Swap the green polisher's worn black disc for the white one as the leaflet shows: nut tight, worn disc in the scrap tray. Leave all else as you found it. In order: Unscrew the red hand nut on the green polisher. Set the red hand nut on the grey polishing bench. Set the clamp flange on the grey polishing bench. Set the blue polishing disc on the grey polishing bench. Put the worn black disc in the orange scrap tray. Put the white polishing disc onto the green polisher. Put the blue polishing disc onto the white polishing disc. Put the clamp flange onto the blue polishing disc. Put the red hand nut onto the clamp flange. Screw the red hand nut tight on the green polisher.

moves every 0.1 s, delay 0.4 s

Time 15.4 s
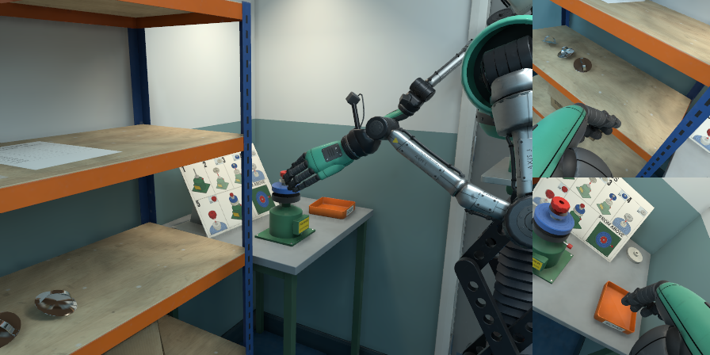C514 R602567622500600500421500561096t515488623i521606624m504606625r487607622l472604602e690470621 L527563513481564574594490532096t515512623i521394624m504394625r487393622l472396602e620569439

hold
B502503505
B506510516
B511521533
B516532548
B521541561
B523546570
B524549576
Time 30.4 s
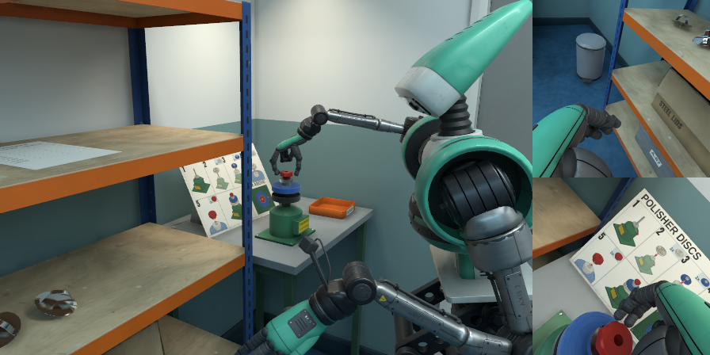C514 R517587617500600499409500540052t515513624i524580625m506580625r490540565l478540558e624551614 L499625432459570558570484569096t515512623i521394624m504394625r487393622l472396602e616621418

R499499499501548499500t500505500i500494500m500494500
R499499499500525499500t500511500i500489500m500489500
R501500500500506499500t500504500i500498500m500498500l501500500
Rt501514498i499495499m500495498r500501498l501500498
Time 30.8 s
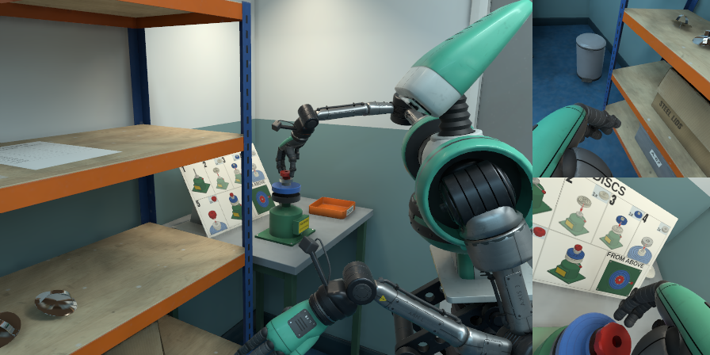C514 R518587618499600499466501594052t515513624i524580625m506580625r490540566l478539559e611529610 L499625432459570558570484569096t515512623i521394624m504394625r487393622l472396602e616621418

R501500500500486500500t502525493i499491497m500491496r500500497
R500500501500465500500t503532490i499486496m500487495r500500497l501500497e534522516
R501500502500447500500m500488496r500500497
R501499502500440500500t502532490i499484497m500486496r500500497l500500498
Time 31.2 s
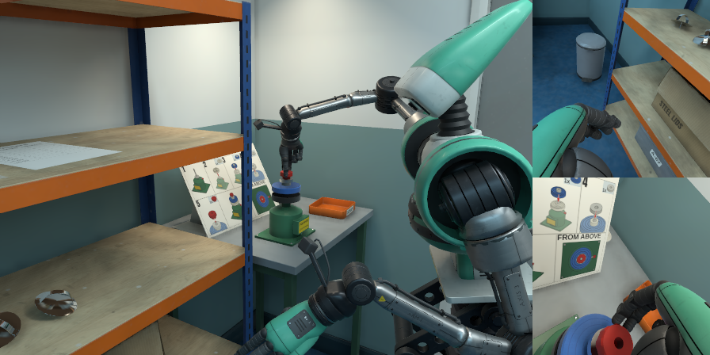C514 R517587617500600500508500600040t515518624i524573626m506573626r490540566l478539559e598522605 L499625432459570558570484569096t515512623i521394624m504394625r487393622l472396602e615621418

R500500501500439500500r500500497l500500498
R500500501500441500500r500500497l500500498
R500500500500442500500i498484496r500501497l500501498
R500500500500443501500
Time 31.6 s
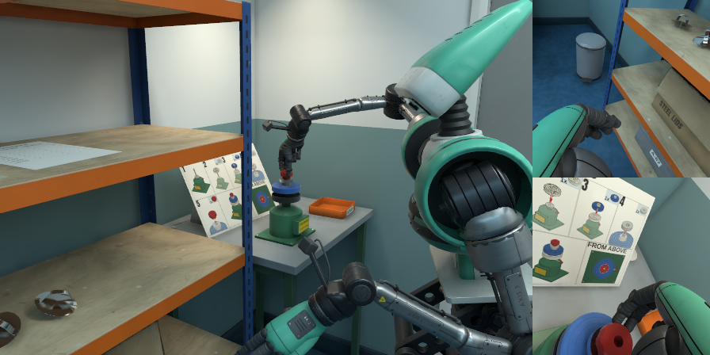C514 R517587617500600500469500595036t516521624i524572625m506572624r490540563l479539556e609529610 L499625432459570558570484569096t515512623i521394624m504394625r487393622l472396602e615621418

R500501500499444501500r500501498l500501498
R501501500499445500500
R501501501500445500500e482466499
R501500501500445500500r499501499l500501499
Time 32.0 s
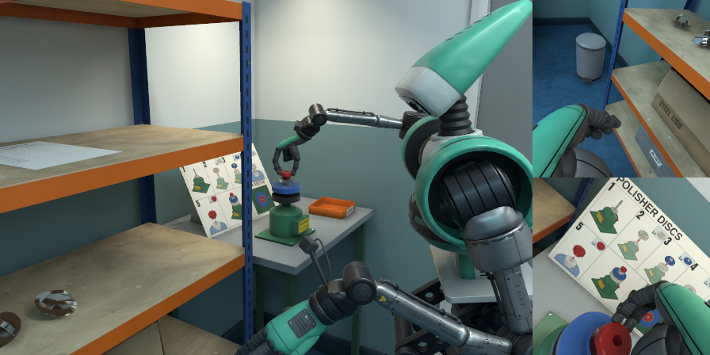C514 R517587617501600500410501543036t516521624i524573625m506572624r490540559l479540554e623550614 L499625432459570558570484569096t515512623i521394624m504394625r487393622l472396602e615621418

R501500501500445500500
R501500501499443500500
R501500500499441500500t502529491m500484495r500501499
R500500499499439500500
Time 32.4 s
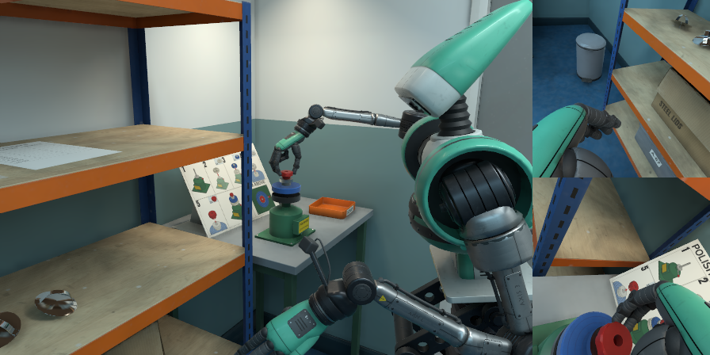C514 R517587617501600500405501468036t516522624i524573625m506573625r490541557l478541552e621545614 L499625432459570558570484569096t515512623i521394624m504394625r487393622l472396602e615621418

R500500499500440500500
R501500499500458499500
R501500499500480499500t503528491m499485495
Ri498484496r500501500
